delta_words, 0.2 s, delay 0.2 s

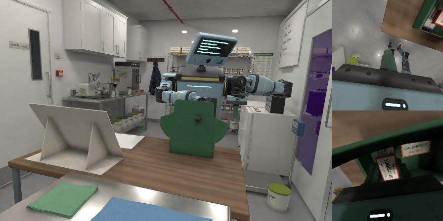R 216 346 1085, 0 100 0, -96 1 27, 49. L 427 223 1198, 1 100 1, -98 1 22, 0. Base. Camera 1280, 1 17 99, 100 -4 0

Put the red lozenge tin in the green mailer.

R down 35 tipaway 0 open 11 L right 0 open 1 B500500500
